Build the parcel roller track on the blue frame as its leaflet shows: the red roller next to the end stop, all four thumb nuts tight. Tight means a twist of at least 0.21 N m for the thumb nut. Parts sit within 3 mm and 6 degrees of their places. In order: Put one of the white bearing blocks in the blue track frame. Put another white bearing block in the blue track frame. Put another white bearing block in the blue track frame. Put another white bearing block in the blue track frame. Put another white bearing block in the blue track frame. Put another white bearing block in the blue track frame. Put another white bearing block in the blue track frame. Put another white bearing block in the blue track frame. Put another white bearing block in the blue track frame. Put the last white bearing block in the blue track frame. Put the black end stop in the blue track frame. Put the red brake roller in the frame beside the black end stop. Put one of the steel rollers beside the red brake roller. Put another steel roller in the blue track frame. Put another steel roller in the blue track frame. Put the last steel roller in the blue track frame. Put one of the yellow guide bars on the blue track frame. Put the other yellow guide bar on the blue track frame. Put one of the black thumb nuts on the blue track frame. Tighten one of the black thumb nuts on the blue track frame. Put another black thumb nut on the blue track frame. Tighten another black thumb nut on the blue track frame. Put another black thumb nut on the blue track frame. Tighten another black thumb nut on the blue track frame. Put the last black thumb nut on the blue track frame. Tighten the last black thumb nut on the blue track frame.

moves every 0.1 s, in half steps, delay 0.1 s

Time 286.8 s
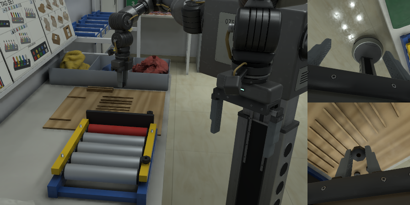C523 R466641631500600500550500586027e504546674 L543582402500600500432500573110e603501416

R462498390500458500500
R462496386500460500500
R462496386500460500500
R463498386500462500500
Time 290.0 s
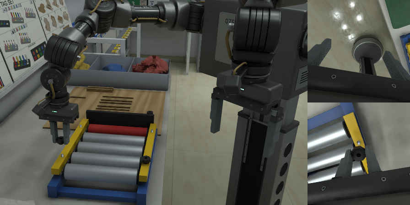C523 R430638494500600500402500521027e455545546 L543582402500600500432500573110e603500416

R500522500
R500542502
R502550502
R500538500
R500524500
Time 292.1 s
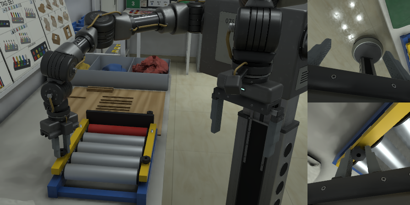C523 R430649494500600500571500571027e455558545 L543582402500600500432500573110e603501416

R502506502500622500500e501504506
R502506502500622500500e500498500
R502506502500622500500e500498500
R502506502500622500500e498504500
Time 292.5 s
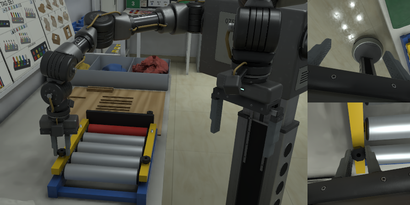C523 R430649494500600500600500496027e455558546 L543582402500600500432500573110e603500416

R502506502500622500500e498504502
R502506502500622500500
R502506502500614500500
R502506502500578500500e498512500
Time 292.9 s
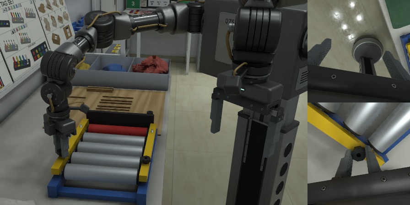C523 R430649494500600500565500424027e455559546 L543582402500600500432500573110e603500416

hold
hold
hold
R502506502500500500510
hold
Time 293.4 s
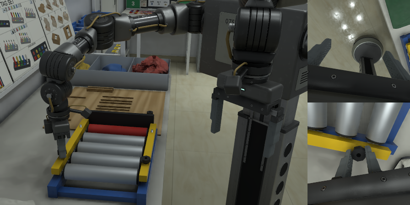C523 R430649494500600500536500407027e455560546 L543582402500600500432500573110e603500416

hold
hold
R500498500500494500500
R500498500500458500500
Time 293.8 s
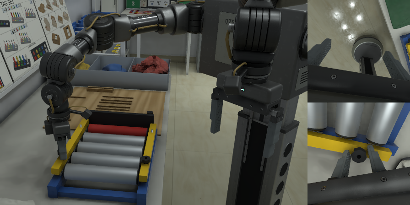C523 R430650495500600500536500407037e455560546 L543582402500600500432500573110e603500416

R500498500500416500500
R502500500500390500500
R502500500500384500500
R500500500500386500500e503474493
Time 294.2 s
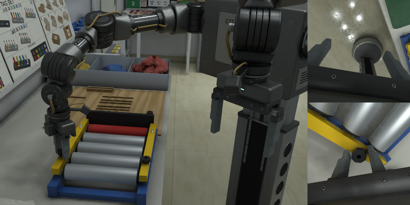C523 R430650495500600500574500433037e455558546 L543582402500600500432500573110e603500416

R500498500500386500500
R500498500500386500500
R500500500500386500500
R498500500500386500500
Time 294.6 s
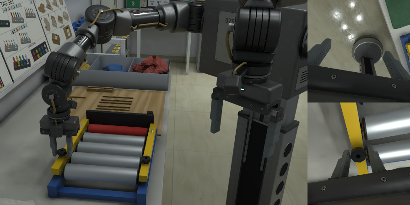C523 R430650495500600500599500515037e455552544 L543582402500600500432500573110e603500416

R500500500500386500500e500496498
R502500500500386500500
R500500500500384500500e498504502
R500498500500386500500 Le500494498
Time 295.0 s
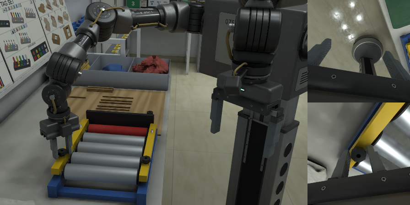C523 R430650494500600500567500574037e456552544 L543582402500600500432500573110e603501416

R500500502500386500500e498506502
R500496498498386500500
R501504504500386500500e499512506
R500498500500386500500
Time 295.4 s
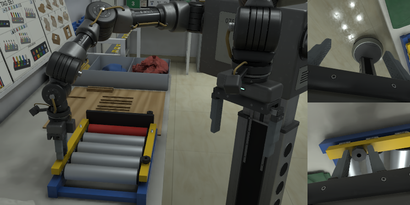C523 R430650495500600500495500600037e456551544 L543582402500600500432500573110e603500416

R500500500500386500500e498504500
R500500500500384500500e498504500
R500500500500384500500
R500498500500384500500e500500500
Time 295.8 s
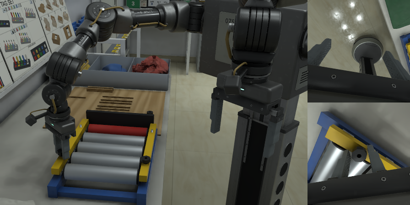C523 R430650495500600500420500560037e456551544 L543582402500600500432500573110e603501416

R500498500500384500500e498502500
R502502502500386500500e499506504
R500500500500384500500
R500500500500386500500e498500500
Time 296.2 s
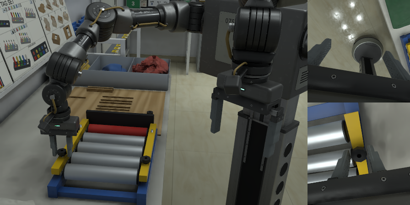C523 R430650495500600500400500495037e456552544 L543582402500600500432500573110e603500416

R500498500500386500500
R502500502500386498500e498498500
R500498500500392500500
R500500500500428500500
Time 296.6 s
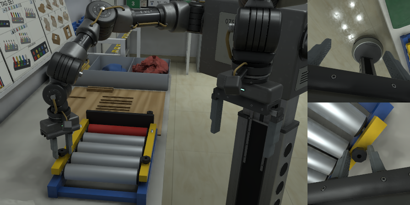C523 R430649494500600500433500426037e456550544 L543582402500600500432500573110e603500416

R500500500
hold
hold
R500500500500500500463
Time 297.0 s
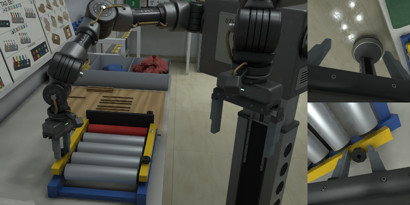C523 R430650494500600500459500409037e456549543 L543582402500600500432500573110e603500416

hold
hold
hold
R500500502500524500500
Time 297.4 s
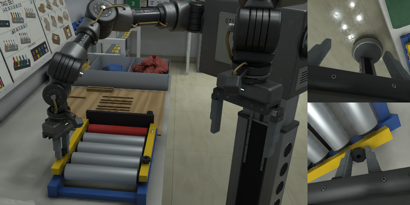C523 R430650494500600500460500409027e456549543 L543582402500600500432500573110e603500416

R500500502500566500500
R500500502500600500500
R500500502500612500500
R500500502500616500500
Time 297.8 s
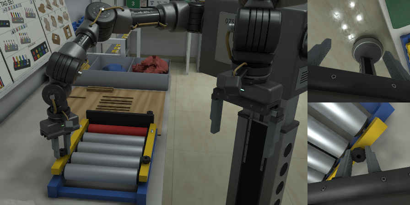C523 R430650494500600500422500437027e455552544 L543582402500600500432500573110e603500416

R500500502500614500500
R502500502500614500500
R502500502500614500500
R502500502500614500500e501514506
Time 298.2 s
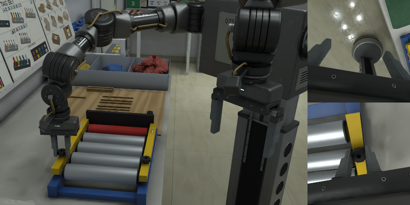C523 R430650494500600500401500510027e455556545 L543582402500600500432500573110e603500416

R502500502500614500500
R502500502500616500500e500502500
R502500502500616500500e500496500
R502500502500614500500
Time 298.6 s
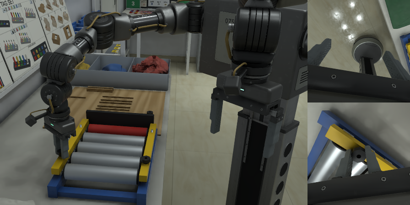C523 R430650494500600500437500578027e455559546 L543582402500600500432500573110e603500416

R502500502500614500500e501498504
R502498502500614500500
R504498501500614500500e498498500
R504498499500616500500e500498498
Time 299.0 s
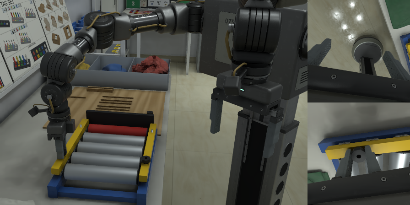C523 R430650495500600500510500600027e455559546 L543582402500600500432500573110e603500416

R504498499500614500500e499496496
R502498500500614500500e499502496
R502498500500614500500e500498498
R502498500500616500500e500498498
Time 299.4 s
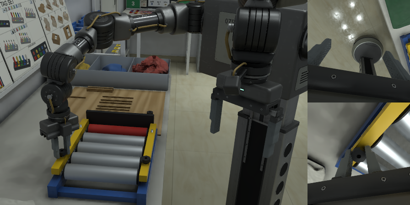C523 R430650495500600500577500563027e455559546 L543582402500600500432500573110e603500416

R502498500500616500500e499496496
R502498500500614500500e500498498
R502498500500616500500e500500500
R502498500500616500500e500502500
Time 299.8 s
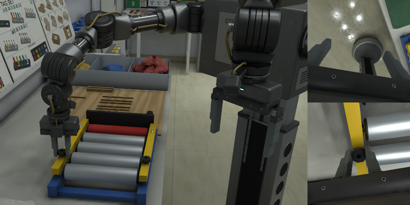C523 R430650495500600500598500480027e455558546 L543582402500600500432500573110e603500416

R502498500500614500500e500500500
R502498500500614500500e500500498
R502498500500616500500e500500498
R500498500500592500500
